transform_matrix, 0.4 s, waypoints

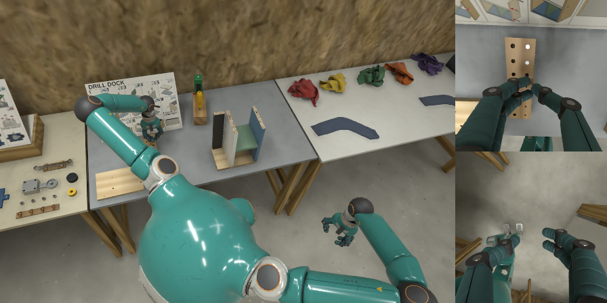R 369 -302 194, 0 1 -100, 0 -100 -1, 36, tips 0 -27 145, 12 26 147, -12 26 146. L 219 592 91, 0 0 -100, 86 -51 0, 0, tips 0 8 145, 12 -9 147, -12 -4 145. Base. Camera -230 -227 1235, 46 36 -81, 69 -73 7
right matrix: 1.000 -0.003 -0.001 0.369 -0.003 -1.000 0.011 -0.302 -0.001 -0.011 -1.000 0.194; gripper: 0.036; thumb: 0.000 -0.027 0.145; index: 0.012 0.026 0.147; middle: -0.012 0.026 0.146
left matrix: 0.511 0.859 -0.003 0.219 0.859 -0.511 -0.005 0.592 -0.006 0.000 -1.000 0.091; gripper: 0.000; thumb: 0.000 0.008 0.145; index: 0.012 -0.009 0.147; middle: -0.012 -0.004 0.145
base: 0.000 0.000 0.000

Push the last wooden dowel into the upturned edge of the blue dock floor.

right middle: -0.012 0.026 0.147
left matrix: 0.511 0.860 -0.006 0.339 0.860 -0.511 -0.007 0.554 -0.009 -0.001 -1.000 0.195; thumb: 0.000 0.004 0.144; index: 0.012 -0.003 0.145
